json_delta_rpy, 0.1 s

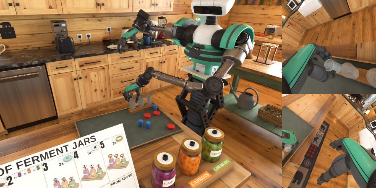R 432 -214 1272, 0 -1 -100, 100 -7 0, 96, tips 15 -12 123, 21 106 124, 4 106 125, -13 107 122, -28 104 102. L 498 -61 1013, -1 -1 -100, -59 80 -1, 31, tips 15 -23 125, 24 -70 125, 6 -69 126, -10 -40 66, -22 -39 60. Base. Camera 966 781 1547, -47 -75 -46, -85 53 1

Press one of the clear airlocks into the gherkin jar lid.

{"left": {"grip": 0.17, "thumb": {"thumb_x": 0.0, "thumb_y": -5.2, "thumb_z": 0.2}, "index": {"index_x": 0.1, "index_y": -2.3, "index_z": 0.1}, "middle": {"middle_x": -1.0, "middle_y": 2.7, "middle_z": -0.7}}}
